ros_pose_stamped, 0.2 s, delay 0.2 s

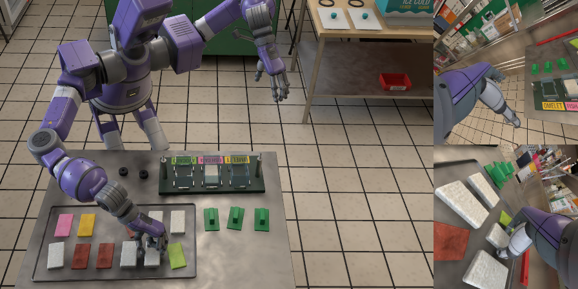R 698 -215 844, 33 -17 -93, 46 89 0, 26, tips 15 18 124, 15 74 125, 6 44 68, -10 41 61. L 500 294 1132, 0 0 -100, -100 0 0, 96, tips 15 12 123, 21 -106 124, 4 -106 125, -13 -107 122. Base. Camera 1419 -445 2019, -61 37 -70, 50 87 3
right_pose: {position: {x: 0.6976, y: -0.2149, z: 0.8440}, orientation: {x: 0.233, y: 0.954, z: -0.046, w: 0.182}}
right_gripper: {position: 0.0260}
right_thumb: {thumb_x: 0.0152, thumb_y: 0.0179, thumb_z: 0.1240}
right_index: {index_x: 0.0151, index_y: 0.0741, index_z: 0.1252}
right_middle: {middle_x: 0.0062, middle_y: 0.0436, middle_z: 0.0681}
right_ring: {ring_x: -0.0098, ring_y: 0.0406, ring_z: 0.0608}
left_pose: {position: {x: 0.5003, y: 0.2945, z: 1.1325}, orientation: {x: -0.707, y: 0.707, z: 0.000, w: 0.000}}
left_gripper: {position: 0.0960}
left_thumb: {thumb_x: 0.0150, thumb_y: 0.0120, thumb_z: 0.1231}
left_index: {index_x: 0.0211, index_y: -0.1057, index_z: 0.1242}
left_middle: {middle_x: 0.0040, middle_y: -0.1062, middle_z: 0.1253}
left_ring: {ring_x: -0.0126, ring_y: -0.1069, ring_z: 0.1215}
base: {forward: 0.0000, left: 0.0000, turn_left: 0.000}

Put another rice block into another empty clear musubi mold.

right_pose: {position: {x: 0.6975, y: -0.2130, z: 0.8572}, orientation: {x: 0.233, y: 0.954, z: -0.046, w: 0.182}}
right_gripper: {position: 0.0114}
right_thumb: {thumb_x: 0.0158, thumb_y: 0.0233, thumb_z: 0.1234}
right_index: {index_x: 0.0160, index_y: 0.0692, index_z: 0.1248}
right_middle: {middle_x: 0.0062, middle_y: 0.0436, middle_z: 0.0671}
right_ring: {ring_x: -0.0098, ring_y: 0.0413, ring_z: 0.0603}
left_pose: {position: {x: 0.5003, y: 0.2946, z: 1.1325}, orientation: {x: -0.707, y: 0.707, z: 0.000, w: 0.000}}
base: {forward: 0.0001, left: 0.0001, turn_left: 0.000}
